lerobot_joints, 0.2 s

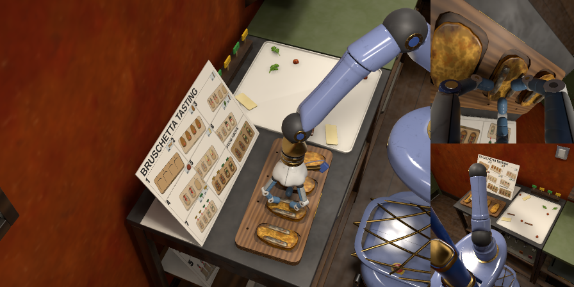R joints -31 38 11 100 8 34 -61, 429 363 48, -1 24 -97, -6 97 24, 32, tips 0 -24 133, 21 12 133, -21 12 133. Torso joints 505. Base. Camera 186 1116 1309, 31 -54 -78, -90 -43 -7
{"j1.pos": -31.2, "j2.pos": 38.3, "j3.pos": 10.6, "j4.pos": 100.2, "j5.pos": 8.3, "j6.pos": 33.8, "j7.pos": -61.2, "grip.pos": 23, "thumb_x.pos": 0.0, "thumb_y.pos": -24.2, "thumb_z.pos": 132.7, "index_x.pos": 20.9, "index_y.pos": 12.0, "index_z.pos": 132.9, "middle_x.pos": -20.7, "middle_y.pos": 12.1, "middle_z.pos": 132.9, "t1.pos": 505.1, "forward.pos": 0.0, "left.pos": 0.0, "turn_left.pos": 0.0}

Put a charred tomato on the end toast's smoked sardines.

{"j1.pos": -27.8, "j2.pos": 33.8, "j3.pos": 11.3, "j4.pos": 103.6, "j5.pos": 7.8, "j6.pos": 35.9, "j7.pos": -64.3, "grip.pos": 23, "thumb_x.pos": 0.0, "thumb_y.pos": -23.3, "thumb_z.pos": 132.7, "index_x.pos": 21.0, "index_y.pos": 12.0, "index_z.pos": 132.8, "middle_x.pos": -21.0, "middle_y.pos": 12.3, "middle_z.pos": 132.4, "t1.pos": 505.1, "forward.pos": 0.0, "left.pos": 0.0, "turn_left.pos": 0.0}
